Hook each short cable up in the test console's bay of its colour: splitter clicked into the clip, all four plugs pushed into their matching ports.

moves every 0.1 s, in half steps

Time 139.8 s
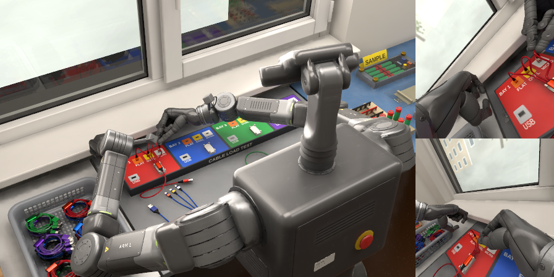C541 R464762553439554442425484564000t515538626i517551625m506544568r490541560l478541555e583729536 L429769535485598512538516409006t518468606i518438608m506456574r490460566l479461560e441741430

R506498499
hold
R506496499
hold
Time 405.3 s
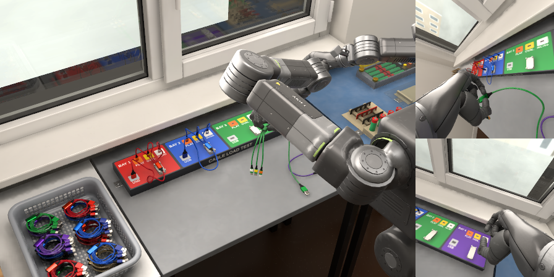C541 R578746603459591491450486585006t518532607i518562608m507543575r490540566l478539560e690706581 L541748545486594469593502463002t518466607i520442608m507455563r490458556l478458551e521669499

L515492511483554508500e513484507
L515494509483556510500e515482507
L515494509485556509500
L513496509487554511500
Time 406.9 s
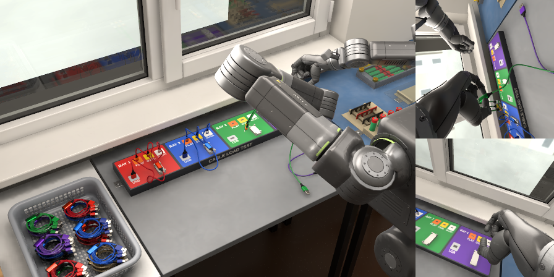C541 R571750604459591491450486585006t518532607i518562608m507543575r490540566l478539560e683709582 L548743558428565523464492407002t518466607i520442608m507455563r490458556l478458551e517663492

R458524506 L478490546500528504500e471520471
R458524506 L474492549498518498500e476520476
R461524508500498500500 L474492547493514493500e478514476
R464520505 L476494540484514481500i500508495r500499500e488492477
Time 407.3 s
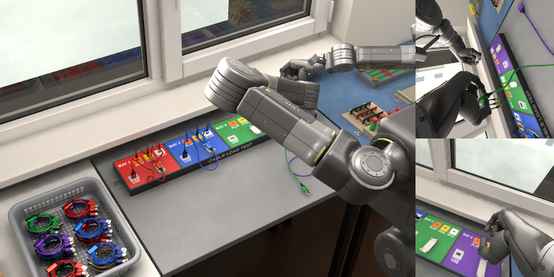C541 R563755606459591490450486585006t518532607i518562608m507543575r490540566l478539560e674712582 L543742568432566532450490414002t518466607i520442608m507455563r490458556l478458551e512667487

R470516505 L481496530475512468500e498476482
R478514502 L484496524470510463500e499482486
R484508503 L488496519470510463500e493506493
R488506501 L488496521470512463500e484538496
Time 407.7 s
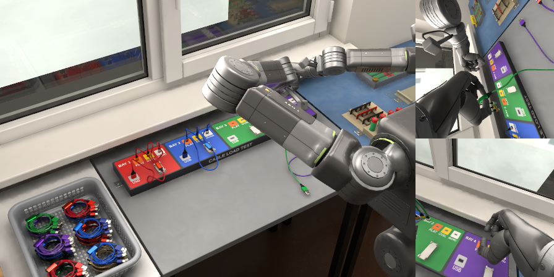C541 R557759607459591490449486585006t518532607i518562608m507543575r490540566l478539560e668713581 L540743574452585522440487421003t518466607i518442608m507455563r490457556l478458551e511664484

R494500501 L488498521468514461500e483566508
R498500498 L488504519466518459500
L490502517468522457500
L492502517468524457500
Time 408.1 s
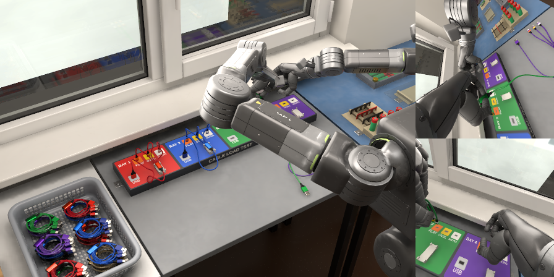C541 R556759608459591490449486585006t518532607i518562608m507543575r490540566l478539560e667713581 L538744578480598504428488432003t518466607i518442608m507455563r490457556l478458551e509678488

L493502515470526459500
L495502514474526462500
L495502511481520470500
L497502506486514477500
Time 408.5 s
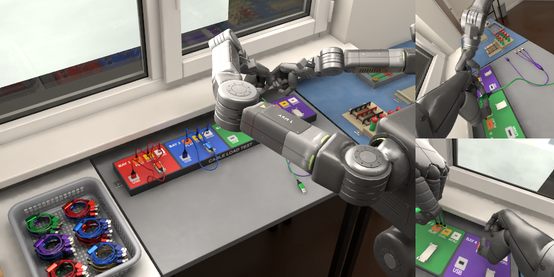C541 R556759608459591490449486585006t518532607i518562608m507543575r490540566l478539560e667713581 L537745580506599486416498446003t518466607i518442608m507455563r490457556l478458551e518690500

hold
L500498498498502498500
hold
hold
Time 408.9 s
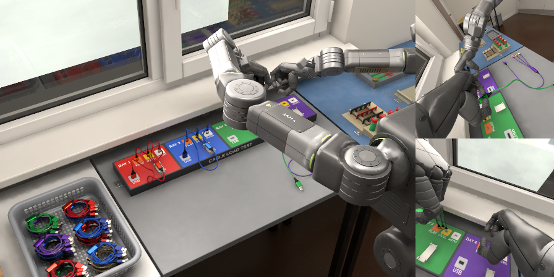C541 R556759607459591490449486585006t518532607i518562608m507543575r490540566l478539560e667713581 L537745581511598483414501449003t518466607i518442608m507455563r490457556l478458551e521692504

hold
hold
hold
hold
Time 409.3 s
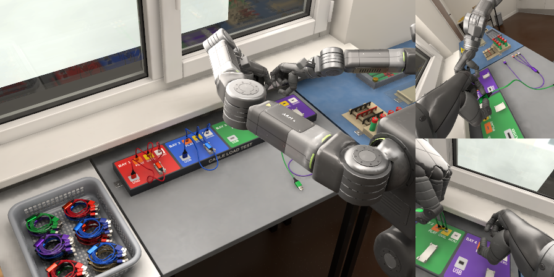C541 R556759608459591490449486585006t518532607i518562608m507543575r490540566l478539560e667713581 L537745581511598483414500449003t518466607i518442608m507455563r490457556l478458551e521692504

hold
hold
hold
R502498500 L502496498
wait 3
L502500498
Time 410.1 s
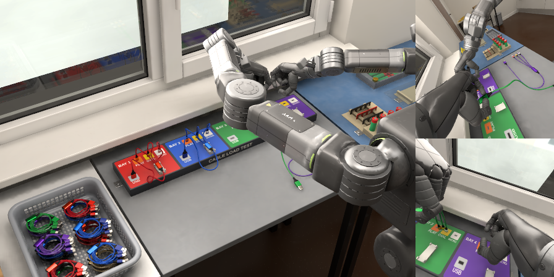C541 R556759608459591490449486585006t518532607i518562608m507543575r490540566l478539560e667713581 L537745581510598483414500449003t518466607i518442608m507455563r490457556l478458551e521692504

L502502500500502498500
L502504500502502498500
L502506502
L502506500502502500500
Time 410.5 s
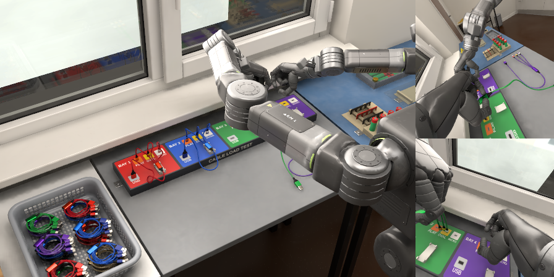C541 R556759608459591490449486585006t518532607i518562608m507543575r490540566l478539560e667713581 L537746582511598483413502450003t518466607i518442608m507455563r490457556l478458551e522693505

L502504500
L502504500502502500500
L502504498
L502504498
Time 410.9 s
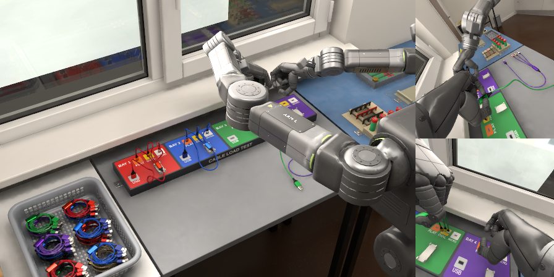C541 R556759608459591490449486585006t518532607i518562608m507543575r490540566l478539560e667713581 L538748582511598484413502451003t518466607i518442608m507455563r490457556l478458551e523694505

L500504498
L502508498
L502510496
L502510496
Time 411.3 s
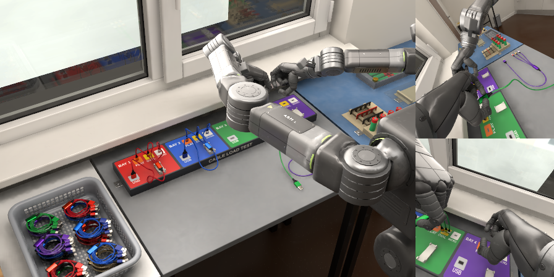C541 R556759608459591490449486585006t518532607i518562608m507543575r490540566l478539560e667713581 L538749582511598484413502451003t518466607i518442608m507455563r490457556l478458551e523695505

L500510498
hold
L502502498
hold
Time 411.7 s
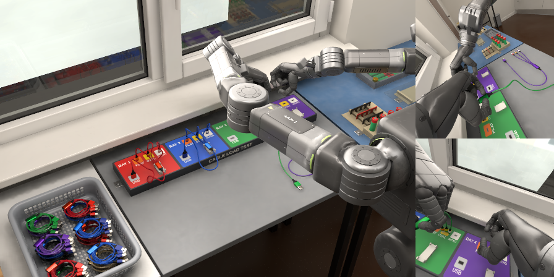C541 R556759608459591490449486585006t518532607i518562608m507543575r490540566l478539560e667713581 L538751582511598484413502451003t518466607i518442608m507455563r490457556l478458551e524696506

hold
hold
L503508494504500502500
L505518487509500505500e476498478
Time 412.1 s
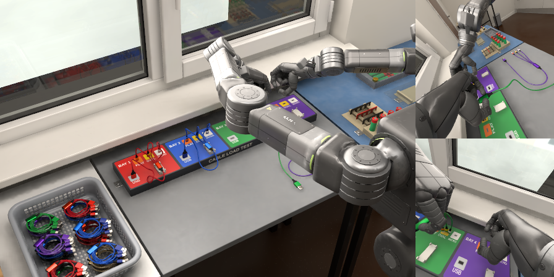C541 R556759608459591490449486585006t518532607i518562608m507543575r490540566l478539560e667713581 L538753582510598486413502451003t518466607i518442608m507455563r490457556l478458551e523697505

L506526483511500507500
L507526485513500507500
L507532487515500509500
L505534487517500510500
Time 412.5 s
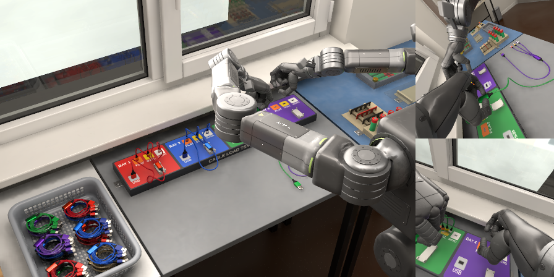C541 R556759608459591490449486585006t518532607i518562608m507543575r490540566l478539560e667713581 L539758580505600494413502451003t518466607i518442608m507455563r490457556l478458551e516697498

L503536490517500510500
L501538492515500509500
L501536494513500507500
L502536496511500505500
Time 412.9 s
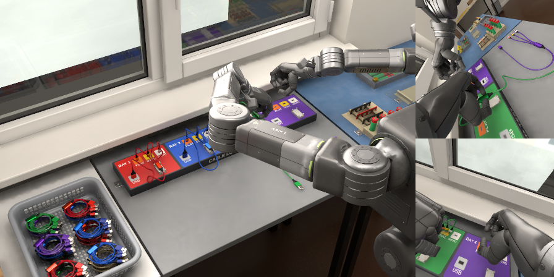C541 R556759608459591490449486585006t518532607i518562608m507543575r490540566l478539560e667713581 L539767579498600506412501452003t518466607i518442608m507455563r490457556l478458551e512700493

L500534498508500503500e500514496
L498530502506500503500
L498526504502500502500
L499522506498500500500
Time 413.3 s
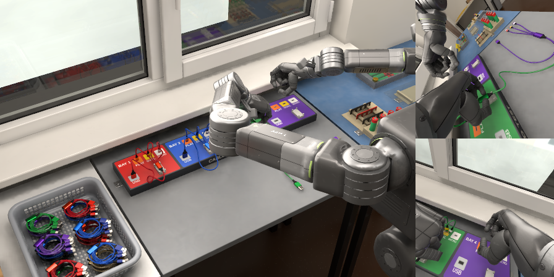C541 R556759608459591490449486585006t518532607i518562608m507543575r490540566l478539560e667713581 L538774579497600509412501452003t518466607i518442608m507455563r490457556l478458551e513703492

L498510504
hold
R502496498
hold
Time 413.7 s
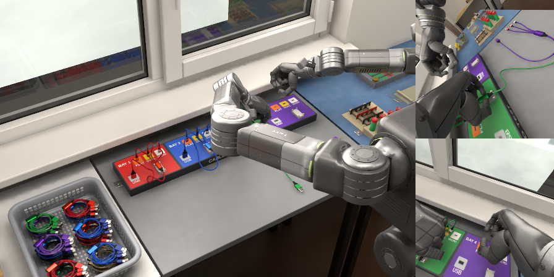C541 R556759608459591490449486585006t518532607i518562608m507543575r490540566l478539560e667713581 L538775580497600508413501452003t518466607i518442608m507455563r490457556l478458551e514705493

hold
hold
hold
hold
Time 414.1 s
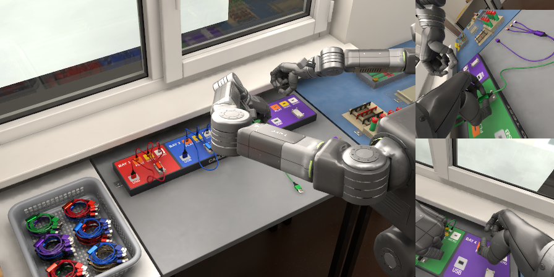C541 R556759608459591490449486585006t518532607i518562608m507543575r490540566l478539560e667713581 L538775580497600508413501452003t518466607i518442608m507455563r490457556l478458551e514705493

hold
hold
L498502500487496493500
L498506502477494488500
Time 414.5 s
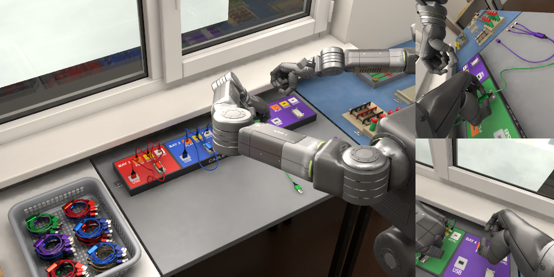C541 R556759608459591490449486585006t518532607i518562608m507543575r490540566l478539560e667713581 L537775580500600502413501450003t518466607i518442608m507455563r490457556l478458551e515705495

L500510502481496492500
L500508500
L500504498
Lt500493497i502508495
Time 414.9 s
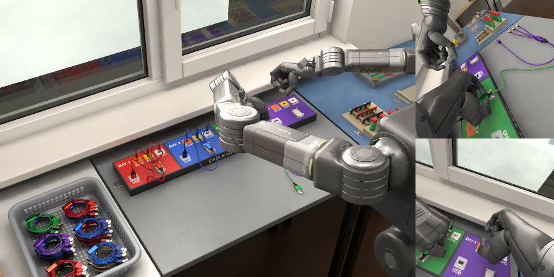C541 R557759608459591490449486585006t518532607i518562608m507543575r490540566l478539560e667713581 L538777580502600496414500449003t518466607i518442608m507455563r490457556l478458551e519707499

hold
hold
hold
Lt500495498i501505497
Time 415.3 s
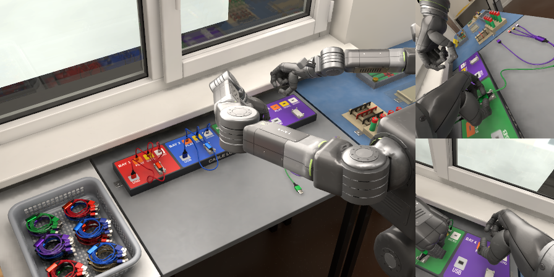C541 R557759608459591490449486585006t518532607i518562608m507543575r490540566l478539560e667713581 L537777580502600496414500449003t518466607i519443608m507455563r490457556l478458551e519707499

Lt500499499i500501499
Lt500501500i500499500
Lt500502500i500498500
Lt500503500i500498500
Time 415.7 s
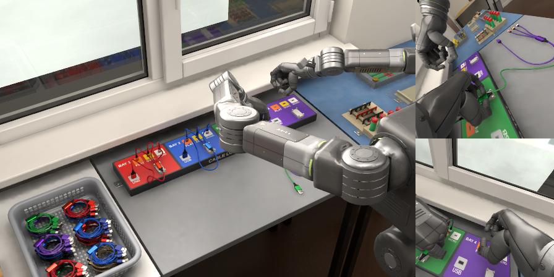C541 R556759608459591490449486585006t518532607i518562608m507543575r490540566l478539560e667713581 L537777580502600496414500449005t518468607i519441608m507455563r490457556l478458551e519707499

Lt500503500i500497500
L502498498t500504500i499494500m500501503r500501502l500501501
Lt500502500m500500506r500500504l501502505
Li499497500m500500506r500501503l500501503
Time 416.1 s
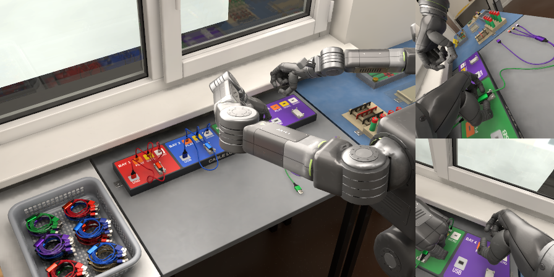C541 R556759608459591490449486585006t518532607i518562608m507543575r490540566l478539560e667713581 L538777580502600497414500449011t518472607i518435608m507456567r490458559l478460554e519707499

Li499499500m500500506r500502506l501501505
Lm500501505r500502505l501501504
Lm500501504
Lr500500502l500501502
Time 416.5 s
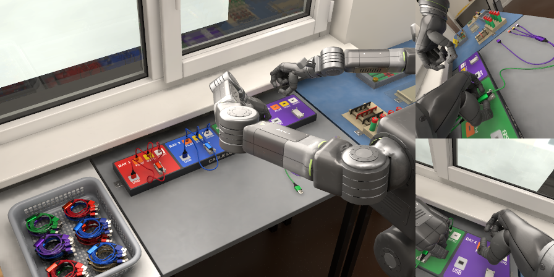C541 R556759608459591490449486585006t518532607i518562608m507543575r490540566l478539560e667713581 L538777580502600497414500449011t518471607i518435608m507457573r490460564l479461558e519707499

Lr500500502
L500494498502498498500m500500501l500500501
L500488498509498489500
L500480500516500482500
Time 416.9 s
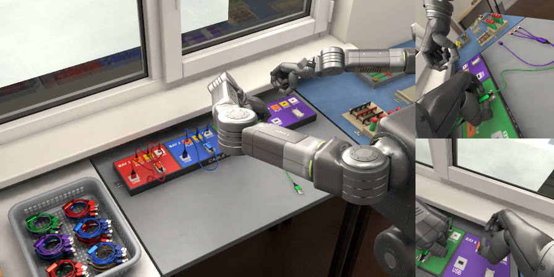C541 R557759608459591490449486585006t518532607i518562608m507543575r490540566l478539560e667713581 L538776580507600500414506449011t518471607i518435608m507457574r490460566l478461559e518708497

L498478500520500478500
L498478500518500480500
L498488498511500489500
hold
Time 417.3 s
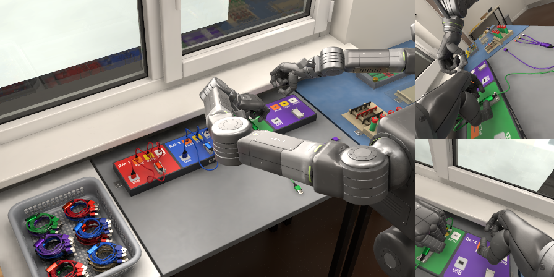C541 R556759608459591490449486585006t518532607i518562608m507543575r490540566l478539560e667713581 L537773581518598511416521450011t518471607i518435608m507457574r490460566l478461559e515711493

hold
L500496498t500499500i500501500
Lt500495500i501505500
L498496498
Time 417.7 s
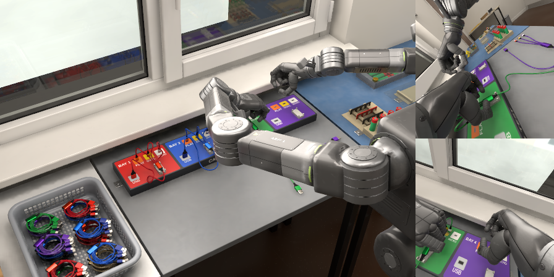C541 R556759608459591490449486585006t518532607i518562608m507543575r490540566l478539560e667713581 L537773581518598511416521450007t518469607i518437608m507457574r490460566l478461559e515711493

Li500505500
Li500505500
L502496498t499499500i500505500
Lt500498500i501505500
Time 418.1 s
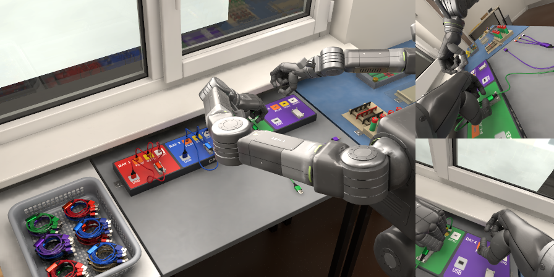C541 R556759608459591490449486585006t518532607i518562608m507543575r490540566l478539560e667713581 L537772581518598511416521450001t518466607i518443608m507457574r490460566l478461559e515711493

L502500498t500497500i501505500
L502506496t500497500i501505500
L502510496t500497500i500504500
L502508496t500497500
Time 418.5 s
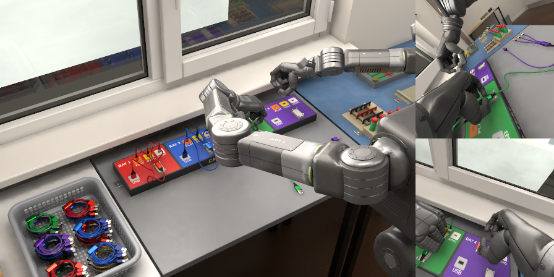C541 R556759608459591490449486585006t518532607i518562608m507543575r490540566l478539560e667713581 L537774581518598511416521450000t518463607i519449608m507457574r490460566l478461559e515712493

L504506498t500496500
L504506498t500496500e503500506
L504506498t500496500e503500506
L504506498t501498499i501504498e505502506
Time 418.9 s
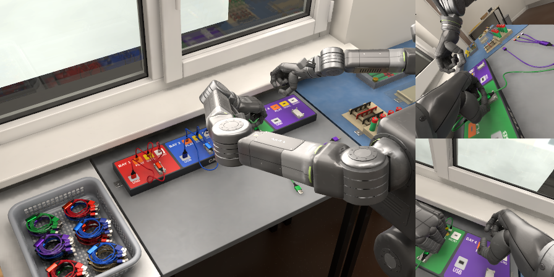C541 R556759607459591490449486585006t518532607i518562608m507543575r490540566l478539560e667713581 L537775580518598511416521450000t517459606i519448608m507457574r490460566l478461559e515712493

Lt502489493i503513491m500500498r500500498l501500498e504504504
Lt504478483i506522481m500500497r500500497
Lt505472476i507527473m500500497l501500497
Li507526474m500500497r500500497
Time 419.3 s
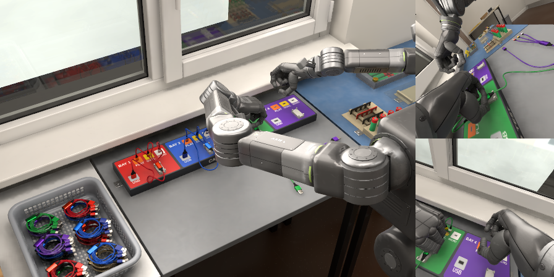C541 R556759608459591490449486585006t518532607i518562608m507543575r490540566l478539560e667713581 L537775580518598511416521450000t517458605i519449607m507457571r490460563l479461557e515712493

Lt506472476m500500497r500500497l501500497
Lm500500497r500500497
Lm500500497r500500497l500500498
Lm500500497r500499497l500500498
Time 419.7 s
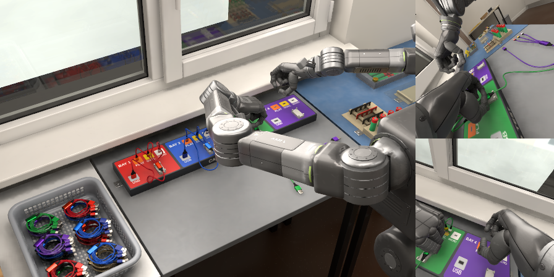C541 R556759608459591490449486585006t518532607i518562608m507543575r490540566l478539560e667713581 L537775580518598511416521450000t517458605i519449607m507457568r490460560l479461554e515712493

Lm500500497l500499498
Lt506474476i507526475m500500497r500499498l500499498
Lt505477480i506523479m500500497r500499497l500499498
Lt504481484i505519483m500500497l500499498
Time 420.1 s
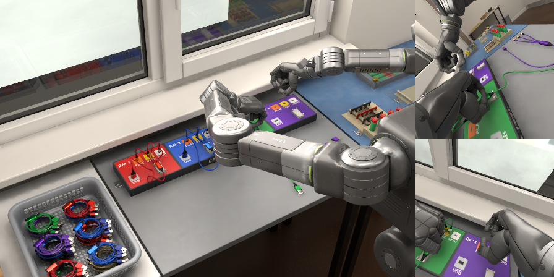C541 R556759608459591490449486585006t518532607i518562608m507543575r490540566l478539560e667713581 L537775580518598511416521450000t518458605i519449607m507457564r490459557l479460552e515712493

Lt503485488i504515487m500500497r500499497l500499498
Lt502489491i503511491m500499497l500499498
Lt501494494i502507494m500499497r499499498l500499498
Lt501499498i502502498m500499497r499499498l500499498
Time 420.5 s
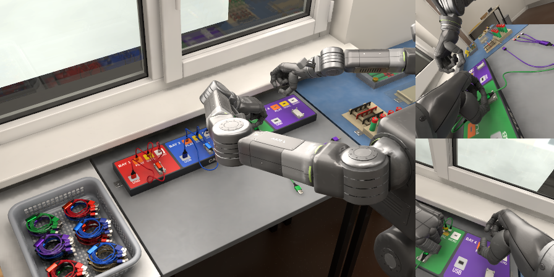C541 R556759608459591490449486585006t518532607i518562608m507543575r490540566l478539560e667713581 L538775580518598511416521450000t518459604i519449606m507456560r490458554l478458549e515712493

L502502500t500503501i501498501m500499499r499499499l500499499
L502500500t500503501m500499503r500499502l500500502
L504500500t501494497i501506496m500500506r500500504l501501504
L506500499t503482488i503518486m500501506r500501505l501502504
